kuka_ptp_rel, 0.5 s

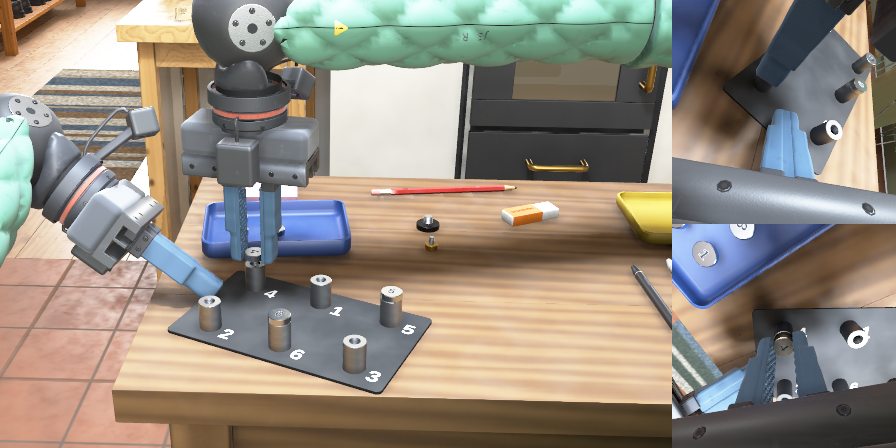R joints 90 43 -89 101 -90 91 -65, 791 -175 866, 0 0 -100, -84 -55 0, 18. L joints 69 10 -63 65 116 -102 -65, 803 -128 838, -66 -48 -58, -71 64 28, 0. Torso joints 514. Camera 234 258 1227, 65 -62 -43, -69 -73 1

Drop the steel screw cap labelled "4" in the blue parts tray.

R: PTP_REL {A1 -0.18, A2 0.00, A3 0.31, A4 -0.01, A5 -0.08, A6 0.25, A7 -59.24}
R: GRIP(0.5)
